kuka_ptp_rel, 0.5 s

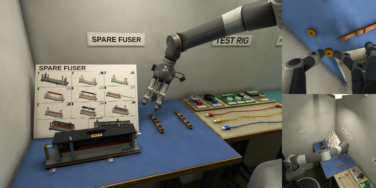R joints 30 69 57 74 -64 61 -142, 772 84 97, 15 26 -95, -88 48 -1, 22, tips 0 -25 176, 30 100 175, 0 21 178, -30 108 170. Torso joints 792. Camera 31 351 440, 89 -23 -39, -24 -97 3

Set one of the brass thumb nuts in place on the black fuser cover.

PTP_REL {A1 5.80, A2 -7.54, A3 2.56, A4 18.54, A5 -0.96, A6 -7.47, A7 12.79}
GRIP(7.8)
SET_thumb({thumb_x 0.0, thumb_y 0.5, thumb_z -0.9})
SET_middle({middle_x 0.0, middle_y -1.4, middle_z -0.8})
SET_ring({ring_x 0.0, ring_y -9.1, ring_z 4.7})
